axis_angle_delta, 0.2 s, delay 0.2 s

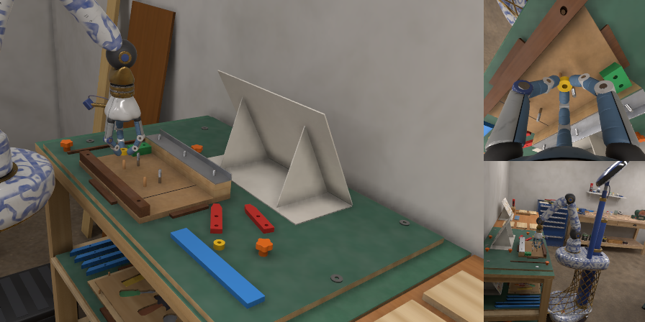R 402 -22 83, 1 1 -100, 96 27 1, 18, tips 0 -17 146, 15 9 146, -14 8 146. Base. Camera -131 -1149 593, 59 70 -39, 78 -62 8

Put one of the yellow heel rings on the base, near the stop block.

position: 0.4 -1.7 -0.1; rotation: -0.93 -0.37 -0.09 0.5; gripper: 0.3; thumb: 0.0 0.7 -0.3; index: -1.0 -0.6 -0.5; middle: 1.0 -0.5 -0.5
